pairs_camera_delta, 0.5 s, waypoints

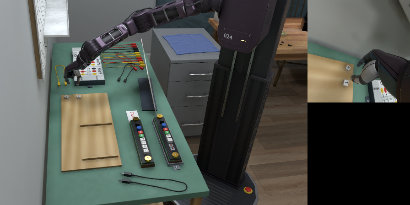R -366 -89 1566, -6 84 54, -97 -18 17, 17, tips 13 19 105, 13 60 105, 5 37 62, -9 34 55, -18 33 50. Base. Camera 896, 7 -84 -54

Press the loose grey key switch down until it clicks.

position x=-35 y=+12 z=+12 rotation rx=+0.0 ry=+3.3 rz=+2.7 grip=-1 thumb thumb_x=+1 thumb_y=+1 thumb_z=+0 index index_x=+0 index_y=+0 index_z=+0 middle middle_x=+0 middle_y=+0 middle_z=+0 ring ring_x=+0 ring_y=+0 ring_z=-1 little little_x=+1 little_y=+0 little_z=-1 | base forward=+0 left=+0 turn_left=+0.0
